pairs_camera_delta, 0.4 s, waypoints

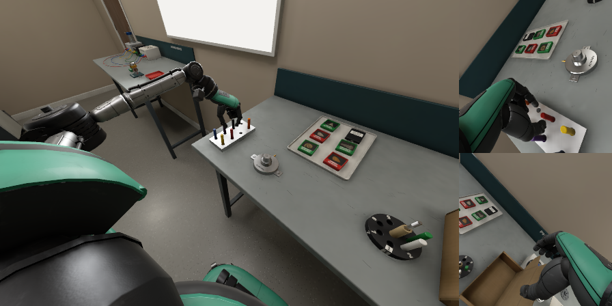R 498 -16 24, 7 69 72, 55 -63 55, 70, tips 15 4 125, 21 89 126, 4 89 125, -12 90 122, -27 88 109. L 6 -112 596, 8 69 72, -99 13 -1, 15, tips 15 -26 124, 15 -68 126, 6 -43 74, -10 -40 66, -22 -39 60. Base. Head 33 40. Camera 1293, -7 -69 -72

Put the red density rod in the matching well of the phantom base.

R: position x=+0 y=+0 z=+0 grip=+1 thumb thumb_x=+0 thumb_y=+0 thumb_z=+0 index index_x=+0 index_y=+0 index_z=+0 middle middle_x=+0 middle_y=+0 middle_z=+0 ring ring_x=+0 ring_y=+0 ring_z=+0 little little_x=-1 little_y=+3 little_z=-1 | L: position x=+2 y=+14 z=+15 grip=-7 thumb thumb_x=+0 thumb_y=-5 thumb_z=+0 index index_x=+0 index_y=+4 index_z=+0 middle middle_x=+0 middle_y=+0 middle_z=+1 ring ring_x=+0 ring_y=+0 ring_z=+1 little little_x=+1 little_y=+0 little_z=+0 | base forward=+0 left=+0 turn_left=+0.0
